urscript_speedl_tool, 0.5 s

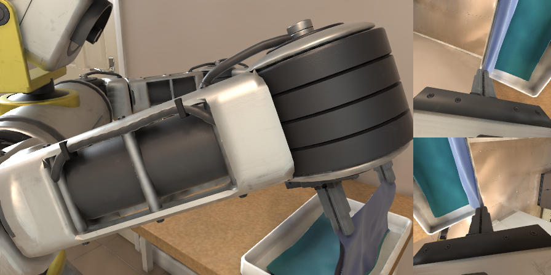R 201 287 422, 34 89 -30, 67 -46 -59, 2. L 352 289 590, 34 89 -30, -67 45 59, 2. Base. Camera 426, 0 33 94, 100 0 0

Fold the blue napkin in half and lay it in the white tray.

speedl(in_tool([0.001, -0.070, 0.016, 0.00, 0.00, 0.00]), a=5) # right
rq_move(255) # right
speedl(in_tool([0.001, 0.071, 0.016, 0.00, 0.00, 0.00]), a=5) # left
rq_move(242) # left
set_base([0.000, 0.000, 0.000])
